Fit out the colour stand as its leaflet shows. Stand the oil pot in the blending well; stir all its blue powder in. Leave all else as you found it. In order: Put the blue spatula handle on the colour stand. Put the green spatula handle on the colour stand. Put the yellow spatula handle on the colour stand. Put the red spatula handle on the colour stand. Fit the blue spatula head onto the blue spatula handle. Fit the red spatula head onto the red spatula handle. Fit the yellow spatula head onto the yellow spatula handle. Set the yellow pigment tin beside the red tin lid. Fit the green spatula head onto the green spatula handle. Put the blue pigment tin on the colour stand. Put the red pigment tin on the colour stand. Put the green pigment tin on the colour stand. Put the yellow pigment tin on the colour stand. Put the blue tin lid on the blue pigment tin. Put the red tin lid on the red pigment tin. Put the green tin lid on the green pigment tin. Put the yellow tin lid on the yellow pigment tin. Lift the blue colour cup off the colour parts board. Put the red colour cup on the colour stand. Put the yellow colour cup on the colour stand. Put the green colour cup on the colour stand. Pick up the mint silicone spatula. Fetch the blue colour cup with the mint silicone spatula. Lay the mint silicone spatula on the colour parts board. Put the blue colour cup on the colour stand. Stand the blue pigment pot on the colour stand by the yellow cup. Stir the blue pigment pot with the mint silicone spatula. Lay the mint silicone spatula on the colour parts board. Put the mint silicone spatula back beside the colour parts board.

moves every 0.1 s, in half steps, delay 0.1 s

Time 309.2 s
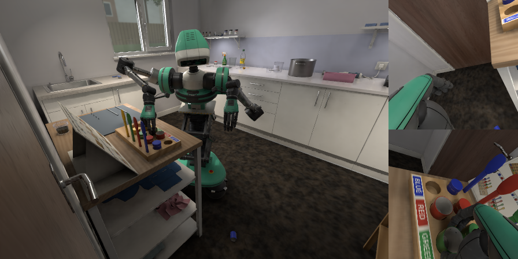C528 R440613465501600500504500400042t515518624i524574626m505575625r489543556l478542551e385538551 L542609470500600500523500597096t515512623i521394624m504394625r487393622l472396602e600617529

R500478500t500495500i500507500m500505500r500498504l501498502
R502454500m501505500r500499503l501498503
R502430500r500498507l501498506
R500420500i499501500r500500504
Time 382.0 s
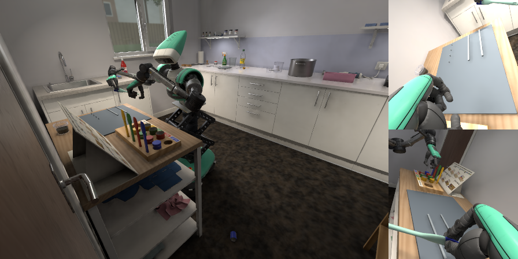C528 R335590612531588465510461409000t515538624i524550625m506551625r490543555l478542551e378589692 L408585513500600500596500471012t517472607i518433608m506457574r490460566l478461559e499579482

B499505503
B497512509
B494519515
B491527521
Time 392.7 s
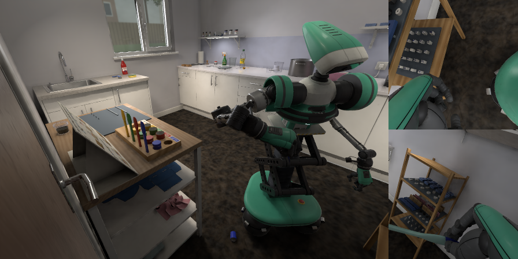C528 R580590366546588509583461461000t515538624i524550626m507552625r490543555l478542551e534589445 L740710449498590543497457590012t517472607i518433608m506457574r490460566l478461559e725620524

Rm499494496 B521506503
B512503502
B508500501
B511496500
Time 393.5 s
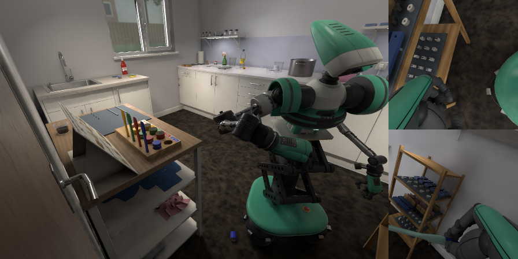C528 R579590349546588509584461462000t515538624i524550626m507551624r490543555l478542551e533589429 L738710433498590543497457590012t517472607i518433608m506457574r490460566l478461559e723620509

B514494500
hold
hold
hold
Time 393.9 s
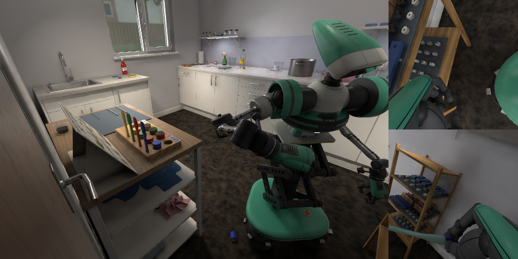C528 R578590347546588509584460462000t515538624i524550626m507551624r490543555l478542551e532589425 L737710430498591542497458591012t517472607i518433608m506457574r490460566l478461559e721620505

hold
hold
hold
hold
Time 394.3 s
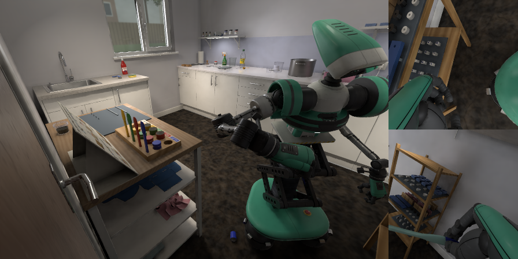C528 R578590346546588509584461462000t515538624i524550626m507551624r490543555l478542551e532589425 L737710430498590543497457590012t517472607i518433608m506457574r490460566l478461559e721620505

R500500502
R500510498e504520494 L500508502e506504500
R500524498e507544488 L500522502e514512499
R502540496502500500500e509566483 L500536504502500500500e518522497
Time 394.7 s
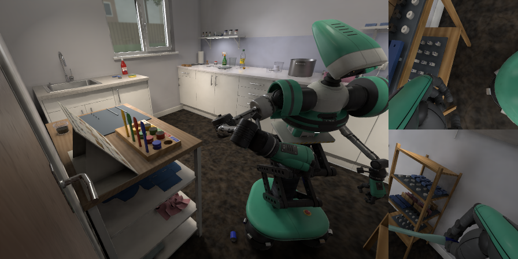C528 R578592346546588509583460462000t515538624i524550626m507551624r490543555l478542551e532593424 L737712431498590543497457590012t517472607i518433608m506457574r490460566l478461559e722621505

R502550498e507572484 L500546502e516530495
R502560498502500500500e509580485 L500556502e516536493
R500556500e507576486 L500554502e514536493
R500550500e505570486 L500548500500500500500e510534493
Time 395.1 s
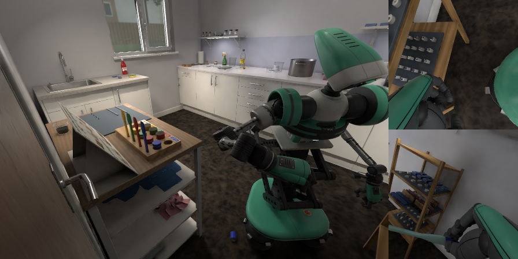C528 R578604346546588510583461461000t515538624i524550626m507551624r490543555l478542551e534608421 L737723431498590543497456590012t517472607i518433608m506457574r490460566l478461559e726628504

R500544500e503562486 L500544500e508532493
R502540500e501560486 L500540500e508530493
R502540500e501560486 L500542502e508530495
R500542500e501562486 L500542502e508532493
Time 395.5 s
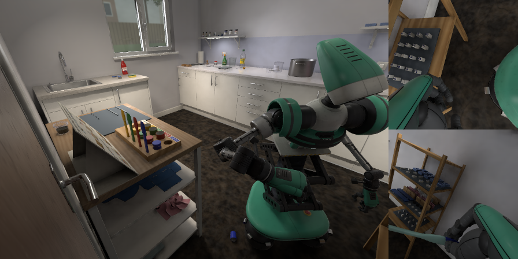C528 R578613346546588510583461461000t515538624i524550626m507551624r490543555l478542551e534621419 L737731431498590544497456590012t517472607i518433608m506457574r490460566l478461559e727634503

R500544500502500500500e503564486 L500544500e508532493
R500542500e503564484 L502542500500500500500e507530491
R500540500e503562484 L502540500e508530493
R500538502e501562484 L500540500e509528491
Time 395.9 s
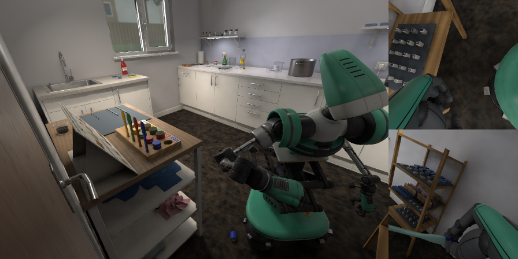C528 R578622345546588510583461461000t515538624i524550626m507551624r490543555l478542551e535634416 L737740431498590544497456590012t517472607i518433608m506457574r490460566l478461559e729640501

R500538502500498500500e503564482 L500540498e509528491
R500536502e503566482 L500540496e509526491
R502532502498500500500e503564480 L502536496498500500500e509522491
R500522504498500500500e499558478 L502526496e510516493
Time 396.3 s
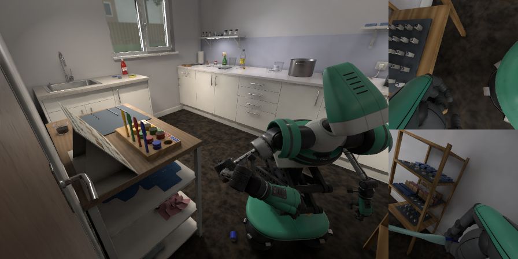C528 R578629346546588510584461461000t515538624i524550626m507551624r490543555l478542551e535647413 L737748431498590544497456590012t517472607i518433608m506457574r490460566l478461559e731646499

R500506504e501536482 L500512496498500500500e510506495
R500496504e501514490 L500502496e506500498
R500492504498500500500 Le504498500
hold
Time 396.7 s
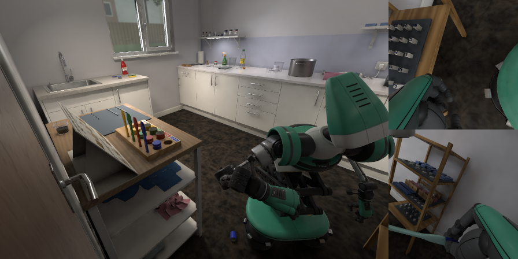C528 R578629347546589509584461462000t515538624i524550626m507551624r490543555l478542551e535652410 L737749430498590543497457590012t517472607i518433608m506457574r490460566l478461559e732646499

hold
hold
R498516500502500502500
R494532500502498504500
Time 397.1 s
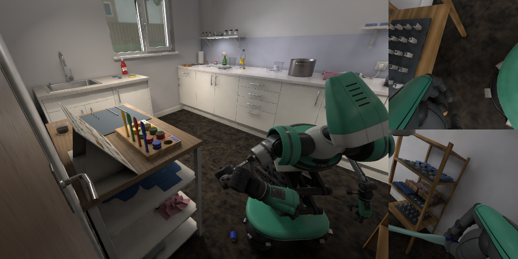C528 R578630346545589509584461462000t515538624i524550626m507551624r490543555l478542551e536652410 L737750430498590543497457590012t517472607i518433608m506457574r490460566l478461559e732646499

R488554499503498508500e501512518
R484570499503498510500e494502532
R480588499505498514500e496506536
R478602499505496516500e502516530
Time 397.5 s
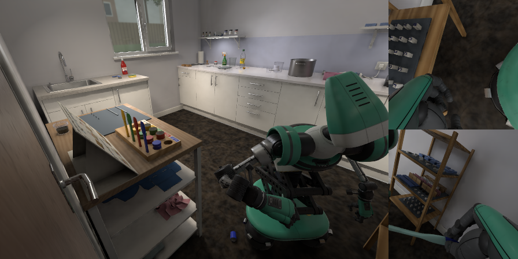C528 R574644346539591511587467462000t515538624i524550626m507551624r490543555l478542551e535654416 L737750430498590543497457590012t517472607i518433608m506457574r490460566l478461559e732646499

R478612499505496518500
R478614499505498518500
R478612499503498518500
R478614501503498518500
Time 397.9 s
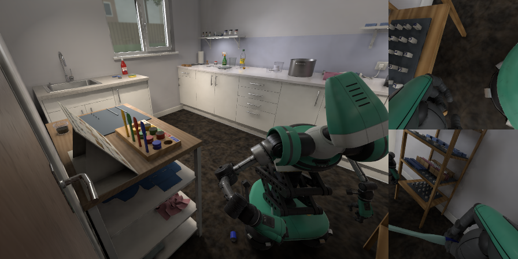C528 R570667346528595515590479463000t515538624i524550626m507551624r490543555l478542551e537659421 L737750430498590543497457590012t517472607i518433608m506457574r490460566l478461559e732646499

R480614501503498518500
R480614501503498518500
R482612501503498518500
R484614503503500518500
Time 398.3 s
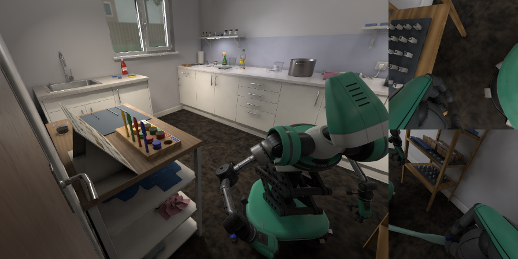C528 R565690347516597518593491464000t515538624i524550626m507551624r490543555l478542551e539662424 L737750430498590543497457590012t517472607i518433608m506457574r490460566l478461559e732646499

R488614505501500518500
R490614505501500518500
R492614505501500518500
R494614504501502518500
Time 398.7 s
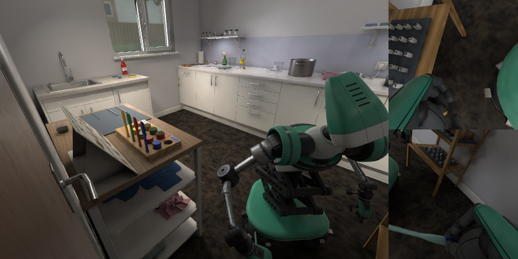C528 R563714348505598520593503464000t515538624i524550626m507551624r490543555l478542551e541666426 L737750430498590543497457590012t517472607i518433608m506457574r490460566l478461559e732646499

R495614510499502516500
R497612516499502516500
R498612526499500516500
R498610534499500516500
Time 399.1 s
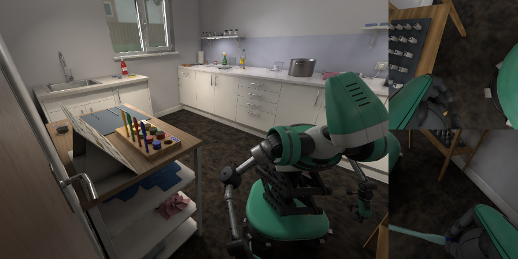C528 R562734350495598520592512463000t515538624i524550626m507551624r490543555l478542551e544669427 L737750430498590543497457590012t517472607i518433608m506457574r490460566l478461559e732646499

R497608542499502516500
R497606548499502516500
R497602552499502516500
R498600556499502514500
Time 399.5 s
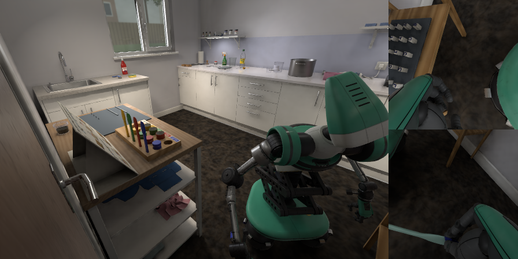C528 R561759360484597520589523462000t516538624i524550626m507551624r490543555l478542551e549674432 L737750430498590543497457590012t517472607i518433608m506457574r490460566l478461559e732646499

R498598560499502514500
R496596566499502514500
R496594568499502514500
R499592570499502512500
